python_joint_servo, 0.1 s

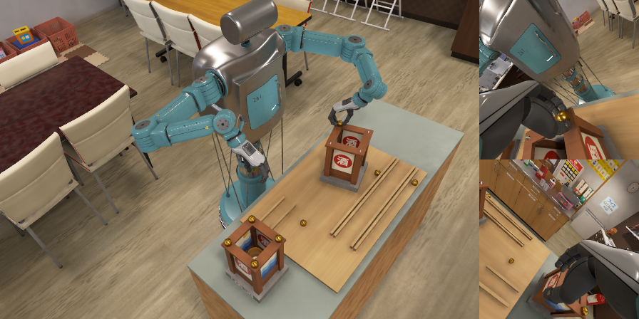R joints 111 89 -90 131 75 -74 44, 401 -361 1155, 0 0 -100, 100 0 0, 46, tips 15 16 124, 21 77 125, 4 77 125. L joints 89 30 -87 78 122 -97 -102, 430 138 1054, 0 -2 -100, 88 48 -1, 19, tips 16 -30 124, 24 -64 125, 6 -64 125. Torso joints 380. Base. Camera 986 -939 2101, -52 45 -73, 73 68 -10
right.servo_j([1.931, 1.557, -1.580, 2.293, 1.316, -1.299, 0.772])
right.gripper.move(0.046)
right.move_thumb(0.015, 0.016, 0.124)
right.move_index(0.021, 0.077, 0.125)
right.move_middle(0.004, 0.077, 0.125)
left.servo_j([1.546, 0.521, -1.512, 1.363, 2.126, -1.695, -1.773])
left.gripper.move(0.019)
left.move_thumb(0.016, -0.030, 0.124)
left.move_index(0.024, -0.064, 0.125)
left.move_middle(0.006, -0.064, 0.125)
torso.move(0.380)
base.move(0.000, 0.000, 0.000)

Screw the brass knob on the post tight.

right.servo_j([1.931, 1.557, -1.580, 2.291, 1.317, -1.298, 0.770])
left.servo_j([1.548, 0.512, -1.514, 1.358, 2.117, -1.708, -1.782])
left.gripper.move(0.004)
left.move_thumb(0.014, -0.034, 0.123)
left.move_index(0.024, -0.062, 0.125)
left.move_middle(0.006, -0.061, 0.124)
